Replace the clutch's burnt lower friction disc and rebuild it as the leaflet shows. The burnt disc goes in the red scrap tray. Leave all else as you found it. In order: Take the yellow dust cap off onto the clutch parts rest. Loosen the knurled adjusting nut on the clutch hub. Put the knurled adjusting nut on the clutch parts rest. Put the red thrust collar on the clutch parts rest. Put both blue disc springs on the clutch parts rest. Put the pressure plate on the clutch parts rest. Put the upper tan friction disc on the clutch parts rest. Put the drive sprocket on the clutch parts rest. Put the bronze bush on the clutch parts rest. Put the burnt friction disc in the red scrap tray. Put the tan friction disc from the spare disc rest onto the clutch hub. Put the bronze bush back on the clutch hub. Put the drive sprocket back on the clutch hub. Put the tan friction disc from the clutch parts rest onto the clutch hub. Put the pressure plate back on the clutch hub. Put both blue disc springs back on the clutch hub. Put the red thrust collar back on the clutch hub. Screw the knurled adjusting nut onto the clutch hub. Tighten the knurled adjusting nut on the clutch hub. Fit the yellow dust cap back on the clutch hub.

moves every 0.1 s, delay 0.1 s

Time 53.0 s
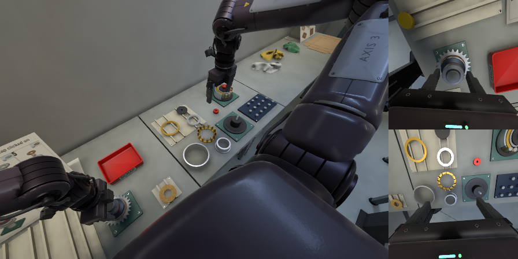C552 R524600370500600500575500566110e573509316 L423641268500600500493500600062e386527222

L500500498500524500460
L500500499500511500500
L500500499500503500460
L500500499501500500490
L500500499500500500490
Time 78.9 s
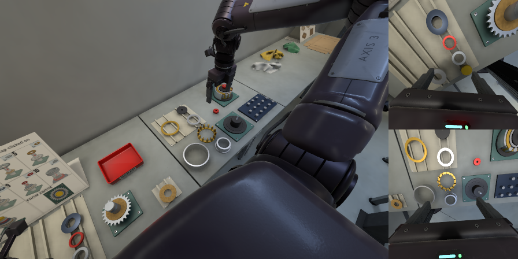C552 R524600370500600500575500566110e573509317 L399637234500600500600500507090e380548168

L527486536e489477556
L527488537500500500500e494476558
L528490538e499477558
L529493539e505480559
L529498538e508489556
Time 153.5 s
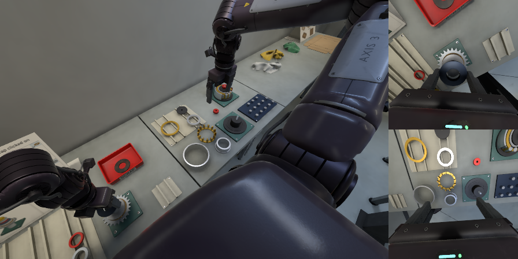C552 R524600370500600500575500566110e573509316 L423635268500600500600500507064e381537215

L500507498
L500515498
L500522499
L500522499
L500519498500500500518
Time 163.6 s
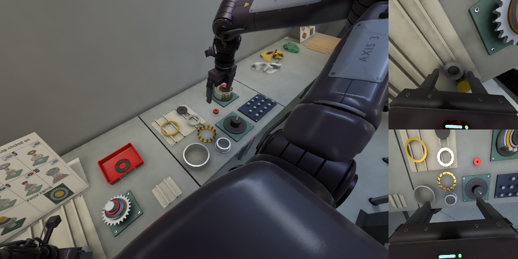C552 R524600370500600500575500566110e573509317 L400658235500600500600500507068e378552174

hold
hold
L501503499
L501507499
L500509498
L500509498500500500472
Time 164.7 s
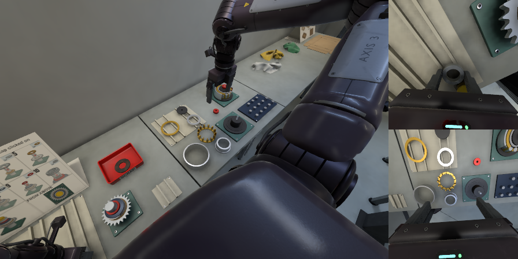C552 R524600370500600500575500566110e573509317 L400662235500600500600500507051e378554176

L500500499501500500490
L500499499500500500490
L500494499
L500485500
L503472502500499500500
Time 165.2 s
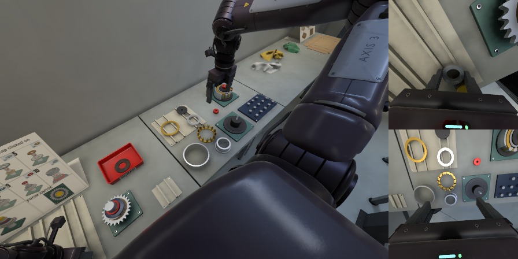C552 R524600370500600500575500566110e574509317 L400660235500600500600500507051e378553174

L506461506500497500500
L511457514500494500500e498484512
L516458522500491500500
L521462530500488500500
L525468535499486500500e496477550
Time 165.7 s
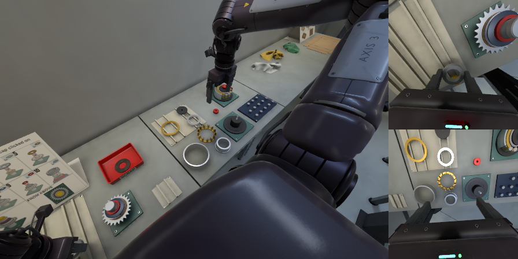C552 R524600370500600500575500566110e573509317 L406640243500600501598500518051e377545183

L527474538499485500500e501470558
L528480540500484500500e507473558
L528491538501487500500e509486552
L525501534501490500500e509499546
L515509520501493499500e507507530
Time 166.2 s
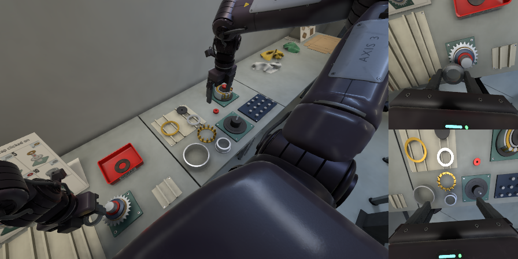C552 R524600370500600500575500566110e573509316 L421630264499600500590501543051e380535212

L506511508501496499500e504507515
L501508501
hold
hold
hold
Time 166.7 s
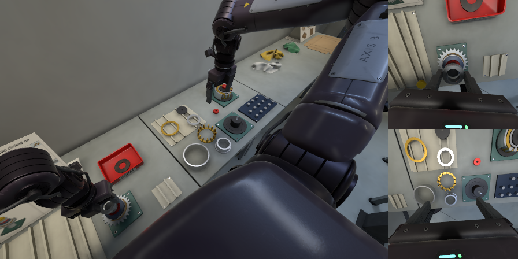C552 R524600370500600500575500566110e574509316 L424634269500600500588500548051e381537215

L500501499
L500503499
L499505498
L499506498
L500511498
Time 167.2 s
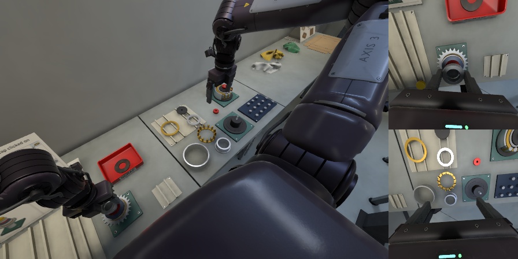C552 R524600370500600500575500566110e573509316 L423636269500600500588500548051e381538216

L500514499
L500511499
L500506499500502500500
L500502499500513500500
L500502499500527500500
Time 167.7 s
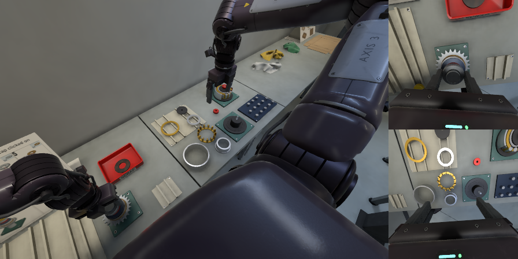C552 R524600370500600500575500566110e573509317 L423641269500600500590500545051e381541217

L500502499500540500500e503492505
L500502499500550500500
L500502499500554500500
L500502499500554500500e505490507
L500502499500554500500
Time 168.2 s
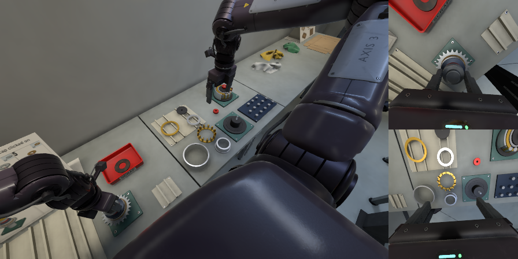C552 R524601370500600500576500566110e573509317 L423641269500600500593500462051e382536219

L500502499500554500500
L500502499500555500500e505490506
L499502499500555500500
L499502499500554500500e506488506
L499501500500554500500
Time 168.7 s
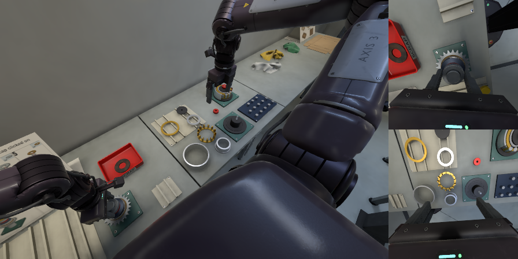C552 R524600370500600500575500566110e573509317 L423641269500600500505500400051e385529221

L499501500500554500500
L499501500500554500500e502498503
L499501500500554500500
L499501500500554500500e501500502
L499501500500555500500e500502502
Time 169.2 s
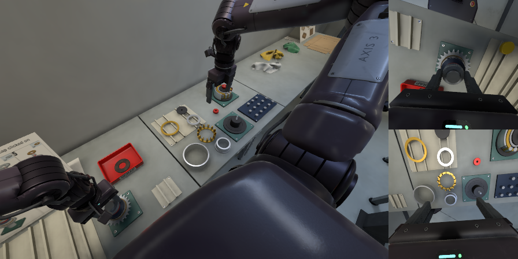C552 R524600370500600500575500566110e573509317 L423641269500600500423500436051e386527222

L500501500500555500500
L500501500501554500500e501502502
L500501501501554500500
L500501501501555500500e499504500
L500500500501555500500
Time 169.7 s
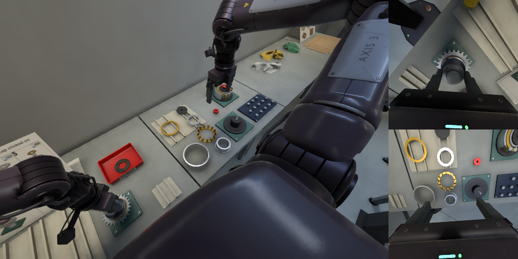C552 R524600370500600500575500566110e573509317 L423641269500600500406500534051e386527222

L500500500500554500500e499501500
L500500500500554500500e499503501
L501500500500554500500
L501500500500554500500e500503502
L501500500500555499500
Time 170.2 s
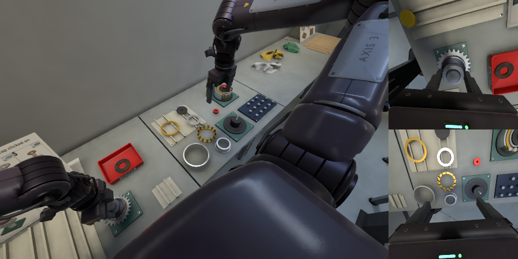C552 R524600370500600500575500566110e573509317 L423641269499600500480500598051e386527223

L501500500500552499511
L501500500500539500500
L501500500500525500500
L500500499500512500500
L499500498500501500500
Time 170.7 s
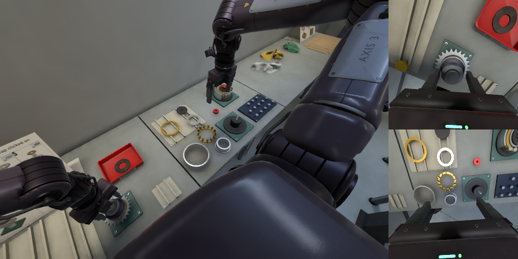C552 R524600370500600500575500566110e573509316 L424641269500600500550500587062e388524223

L499499497500487500500
L500499497500473500500
L501500498500460500500
L500500499500452500500
L500500499500448500500e495510497
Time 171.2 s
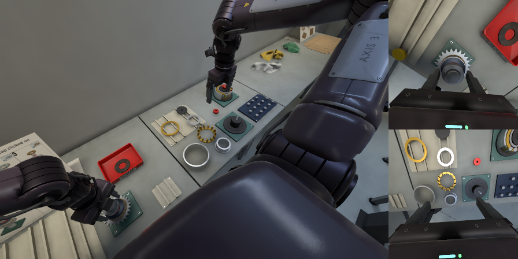C552 R524600370500600500575500566110e573509316 L424641269500600500495500600062e385529222

L500499499501447500500
L500499499501447500500
L500500498500447500500
L500500498500447500500e498510500
L500500499500447500500
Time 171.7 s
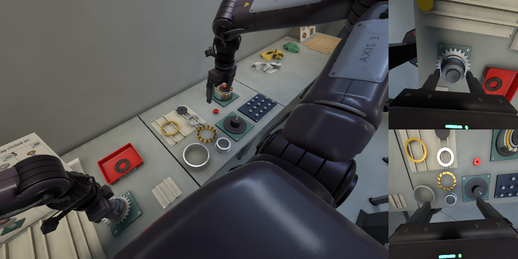C552 R524600370500600500575500566110e573509316 L424641269500600500412500548062e383534219

L500500499500447500500
L500500498500447500500
L500499499501448500500e498509498
L500499499501448500500
L500500498500447500500
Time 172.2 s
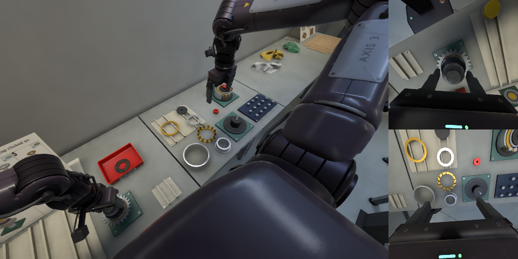C552 R524600370500600500575500566110e573509316 L424641269500600500413500451062e381540217

L500500498500447500500
L500499499500447500500e499508499
L500499499500447500500
L500500498500447500500
L500500498500447500500e500499501
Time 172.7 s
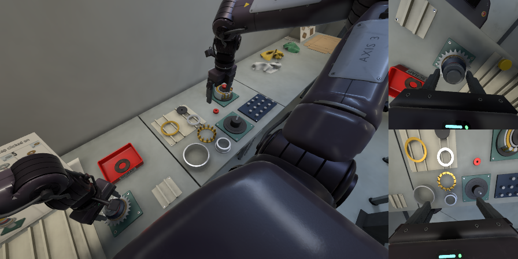C552 R524600370500600500575500566110e573509316 L423641269500600500486500401062e380545215

L500500499500448500500e501494503
L500499499500448500500
L500499498500447500500e499504499
L500500499500449500460e501495503
L500500499500462500460
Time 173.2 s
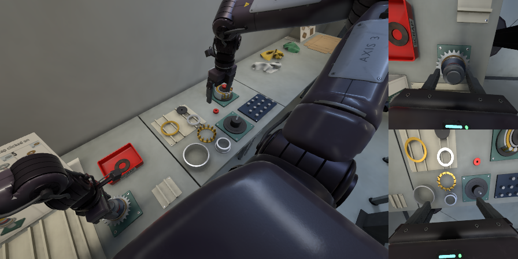C552 R524600370500600500575500566110e573509316 L423641269500600500582500443062e380544216

L500499499500477500460
L500499498500489500500
L500500498
L499500499500499500460
L499500499500500500490
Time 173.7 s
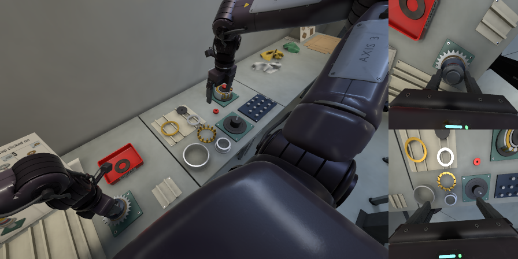C552 R524600370500600500575500566110e573509316 L423641269500600500593500462051e380545216

L499500499501500500490
L499500499501500500490
hold
hold
L500500499500514500500
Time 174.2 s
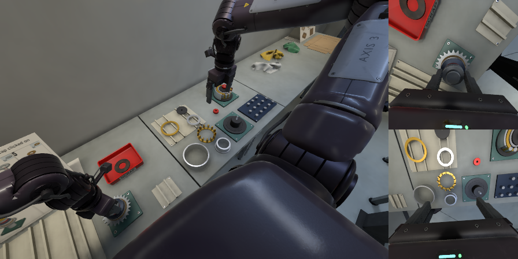C552 R524600370500600500575500566110e573509317 L423641269500600500593500463051e380545216

L500500499500529500500e502493504
L499500499500543500500
L499500499500553500500
L499500499500557500500e504489506
L499500499500558500500
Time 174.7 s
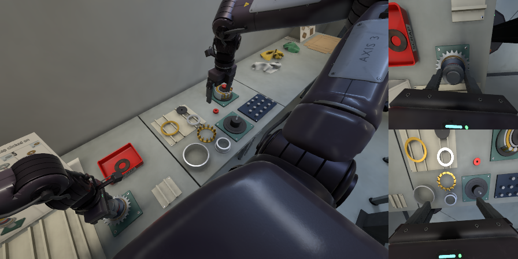C552 R524600370500600500575500566110e573509317 L423641269500600500534500406051e381540218

L499500499500558500500
L499500500500558500500e504489506
L499500500500558500500
L499500500500558501500
L499500500501558501500e506488506
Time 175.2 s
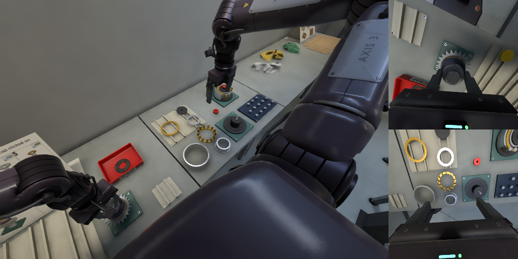C552 R524600370500600500575500566110e573509317 L424641269500600500431500427051e383535220

L499500501500558500500
L499500501500558500500
L499500501501558500500e507487507
L500500501501558500500
L500500501501558500500e503494503
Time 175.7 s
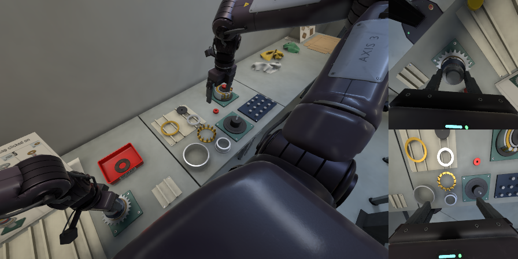C552 R524600370500600500575500566110e573509317 L423641269500600499404500529051e386527223

L500500501501558500500
L501500501501558500500e499502500
L501500501501558499500e498504499
L501500501501558499500e500500500
L501500500500559500500e500502501
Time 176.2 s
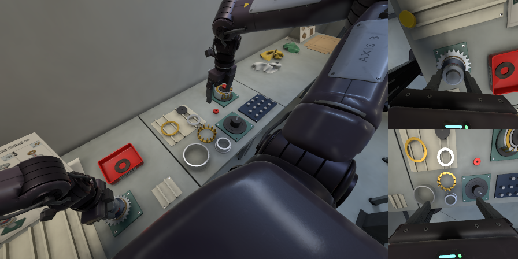C552 R524600370500600500575500566110e573509317 L423641269500600500483500599051e387527223

L501500500500555500511
L501500500500541499500
L501500500500525500500
L501500499500512500500
L501500498500502500500
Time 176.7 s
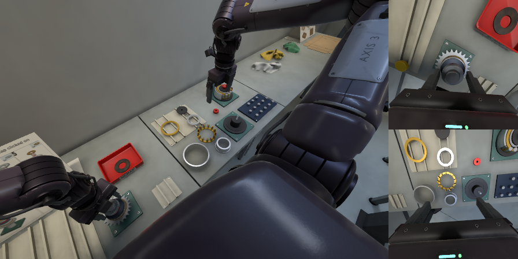C552 R524600370500600500575500566110e573509316 L423641269500600500547500588062e387525223

L500499498500487500500
L500499498500472500500
L500500498500460500500
L500500498500451500500
L500499499501447500500e495510496
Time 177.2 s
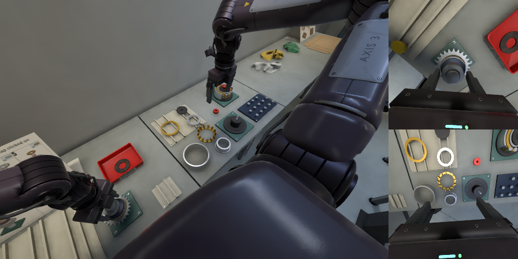C552 R524600370500600500575500566110e573509316 L423641269500600499490501600062e385529221

L500500499501447500500
L500500498500447500500
L500500499500447500500
L500499499501447500500
L500499498500447500500e497510498
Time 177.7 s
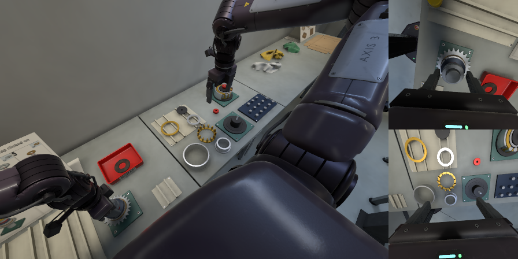C552 R524600370500600500575500566110e573509316 L423641269500600500410500543062e382536219

L500500498500447500500
L500500499501447500500
L500500498500447500500e498508498
L500499498500447500500
L500499499500447500500
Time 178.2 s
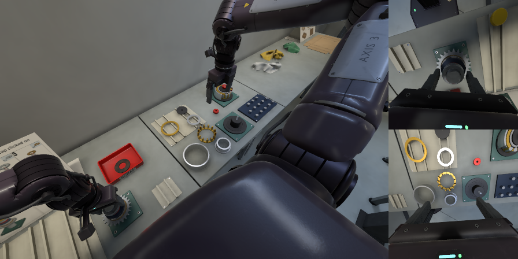C552 R524600370500600500575500566110e573509316 L423641269500600500416500446062e381541217

L500500499500447500500
L500500499500447500500e500508501
L500500498500447500500
L500499498500447500500e500502500
L500500499500447500500e500497501
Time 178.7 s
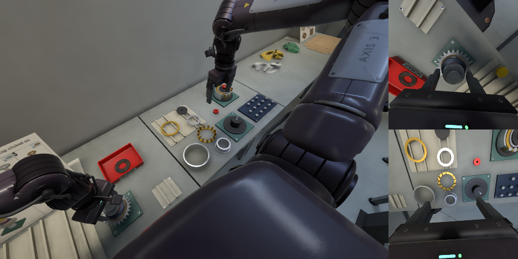C552 R524600370500600500575500566110e573509316 L423641269500600500512500401062e380545216

L500499499500447500500
L500499499500447500500e501503502
L500500499500447500500e502496504
L500500498500449500460
L500499498500461500460
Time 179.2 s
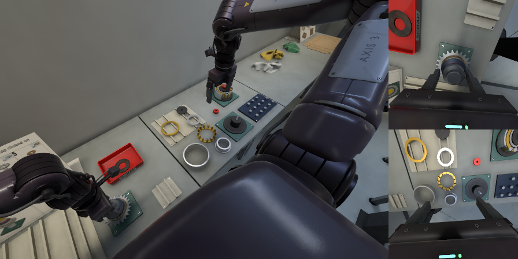C552 R524600370500600500575500566110e573509316 L423641269500600500589500455062e380545216

L500500498500476500460e500501501
L500500499500489500500
L500499499501497500460
L500499499501500500490
L500499499500500500490
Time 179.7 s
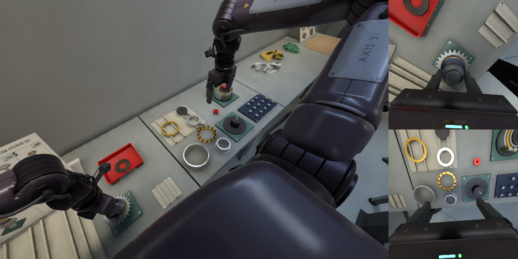C552 R524601370500600500575500566110e573509317 L424642269500600500595500469051e380546216

L500499499500500500490
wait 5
L500499499500514500500
L500500499500529500500
L500500499500541500500
L500500499500549500500e501491502
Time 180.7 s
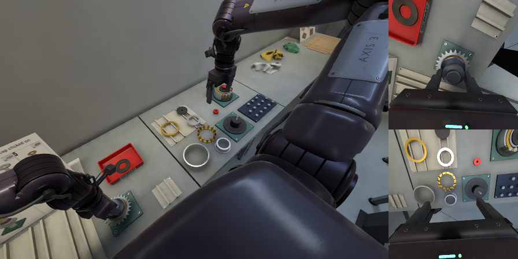C552 R524601370500600500575500566110e573509317 L424642269500600500569500428051e380544217

L500500499500552500500
L499500499500553500500
L499500499500553500500e503489505
L499500500500553500500
L499500500500554500500
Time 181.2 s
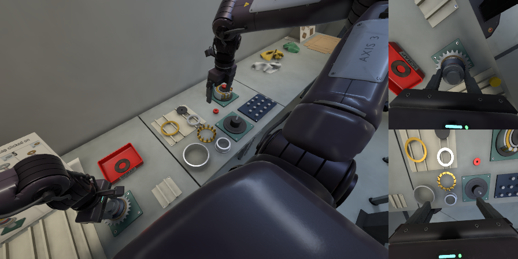C552 R524600370500600500576500566110e573509317 L423642269500600500485500401051e381539219

L499500500500553500500
L499500500500553500500e505489506
L499500500500553500500
L500500500501553500500
L500500500501553500500e506488506
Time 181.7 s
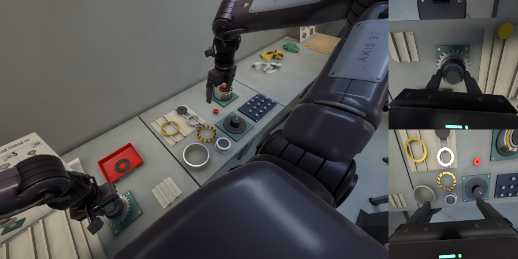C552 R524600370500600500575500566110e573509317 L423642269500600499408500461051e383533220

L500500500501553500500
L500500500501554500500
L500500500501554500500
L500500500501553500500
L500500500500553500500e502498503
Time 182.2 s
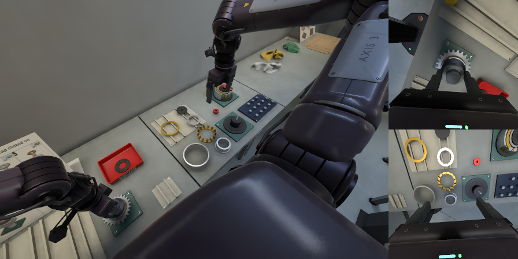C552 R524600370500600500575500566110e573509317 L423642269500600500425500566051e386527223

L500500500500553500500
L500500500500553500500e499503500
L501500500500553499500
L501500500500553499500
L501500500500551500511
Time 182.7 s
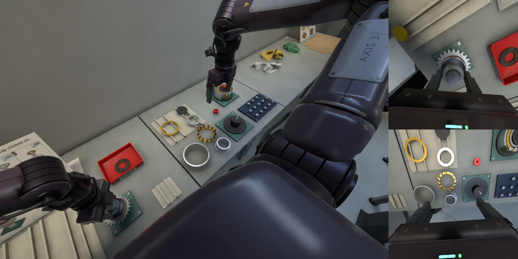C552 R524600370500600500575500566110e573509317 L423641269500600500507500600051e387526223

L501500500500539500500
L501499500500524500500
L501499500500511500500
L500499499500501500500
L500500497500487500500
